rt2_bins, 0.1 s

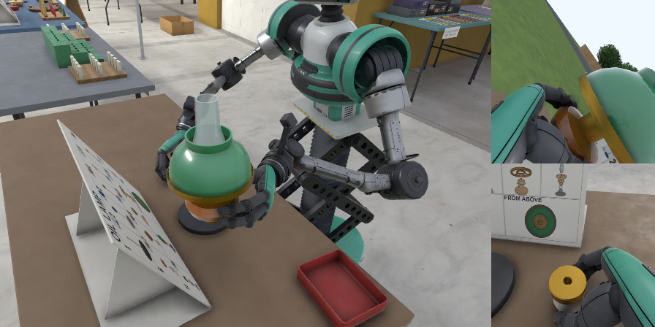R 555 69 23, -4 58 -82, 100 4 -2, 40, tips 16 18 125, 24 72 125, 6 72 125, -10 43 56, -22 41 51. L 563 456 243, 100 0 5, 0 -100 4, 80, tips 13 3 125, 23 -91 126, 5 -93 125, -8 -30 77, -22 -42 51. Base. Camera 712 898 618, -34 -76 -55, -92 38 5

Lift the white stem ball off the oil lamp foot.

0 128 123 134 128 128 128 129 128 125 128 128 132 128 128 133 128 128 127 129 128 128 128 128 128 128 128 128 128 82 128 128 128 128 128 128 128 128 128 128 128 128 128 128 128 128 128 128
